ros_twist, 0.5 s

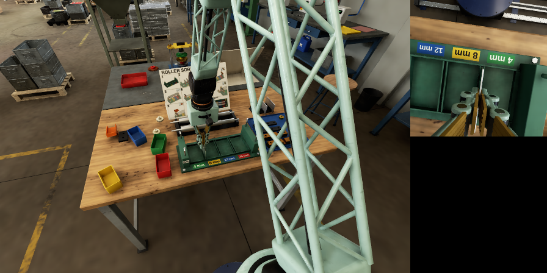R 650 43 76, 0 0 -100, 0 100 0, 1. Base. Head -15 45. Camera 59 189 738, 68 -18 -71, -26 -97 0

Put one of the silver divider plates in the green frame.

twist: {linear: {x: 0.001, y: 0.000, z: -0.023}, angular: {x: 0.00, y: 0.00, z: 0.00}}
gripper: {position: 0.000}
cmd_vel: {linear: {x: 0.000, y: 0.000}, angular: {z: 0.000}}
head: {pan: 0.00, tilt: 0.00}
